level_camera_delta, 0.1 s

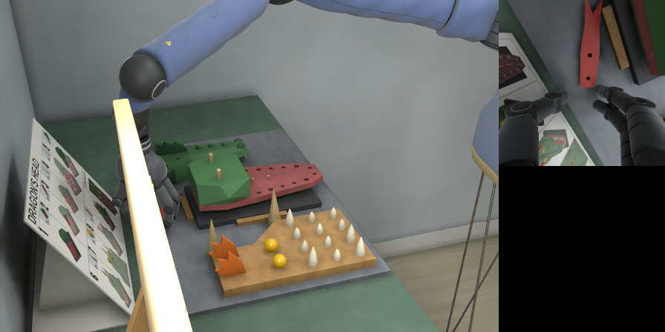R -249 765 1128, 3 100 0, 97 -3 -23, 43, tips 0 -34 177, 15 32 178, -15 32 179. Base. Camera 809, -2 49 87, 100 3 0

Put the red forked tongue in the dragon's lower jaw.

R505494512500502500500t500500500i500500500m500500500 B500500500
